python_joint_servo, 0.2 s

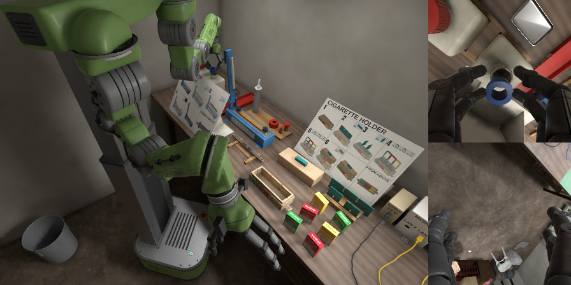R joints 30 -35 90 79 127 139 106, 438 -405 360, 37 -21 -90, 91 -12 40, 126, tips 18 -74 147, 18 74 147, -18 74 147, -18 -74 147. L joints 91 11 65 27 133 130 -136, 70 708 221, 0 0 -100, 100 3 0, 36, tips 18 26 147, 18 -26 146, -18 -26 146, -18 26 146. Torso joints 822. Base. Camera 434 -630 898, -19 70 -69, 97 25 -1
right.servo_j([0.528, -0.617, 1.571, 1.376, 2.216, 2.423, 1.858])
right.gripper.move(0.126)
right.move_thumb(0.018, -0.074, 0.147)
right.move_index(0.018, 0.074, 0.147)
right.move_middle(-0.018, 0.074, 0.147)
right.move_ring(-0.018, -0.074, 0.147)
left.servo_j([1.591, 0.199, 1.130, 0.473, 2.325, 2.262, -2.374])
left.gripper.move(0.036)
left.move_thumb(0.018, 0.026, 0.147)
left.move_index(0.018, -0.026, 0.146)
left.move_middle(-0.018, -0.026, 0.146)
left.move_ring(-0.018, 0.026, 0.146)
torso.move(0.822)
base.move(0.000, 0.000, 0.000)

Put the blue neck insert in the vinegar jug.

left.servo_j([1.583, 0.220, 1.079, 0.480, 2.352, 2.223, -2.341])
left.move_middle(-0.018, -0.022, 0.145)
left.move_ring(-0.018, 0.022, 0.146)
